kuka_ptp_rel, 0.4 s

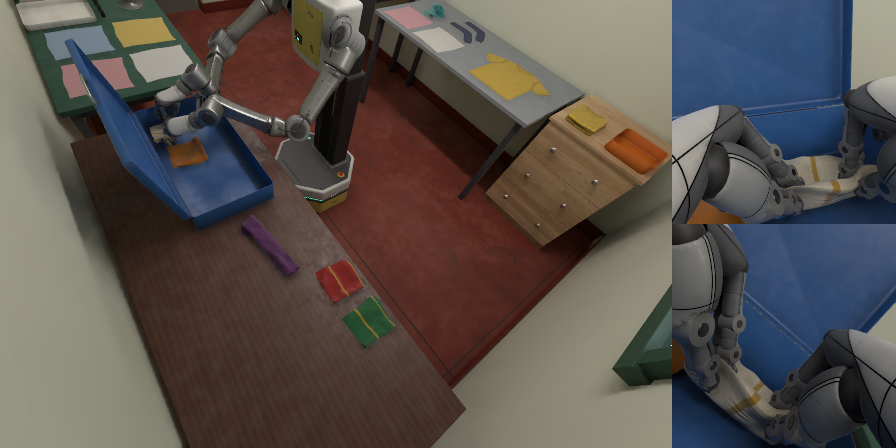R joints 49 21 -56 84 -2 -70 68, 779 -52 834, 34 -7 -94, 94 1 34, 0, tips 16 38 136, 26 51 135, 8 54 137, -11 47 60. L joints 38 15 -28 84 27 -51 50, 779 27 835, 13 -58 -80, -99 -1 -15, 0, tips 16 -39 136, 27 -53 136, 10 -55 137, -11 -46 60. Torso joints 677. Base. Camera 912 1153 1776, -41 -36 -84, -80 58 14

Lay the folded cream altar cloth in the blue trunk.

R: PTP_REL {A1 -1.86, A2 0.16, A3 -0.28, A4 2.14, A5 -0.11, A6 -1.53, A7 0.03}
L: PTP_REL {A1 -1.87, A2 -0.15, A3 -0.52, A4 2.18, A5 -1.21, A6 -2.54, A7 1.23}
L: GRIP(0.4)
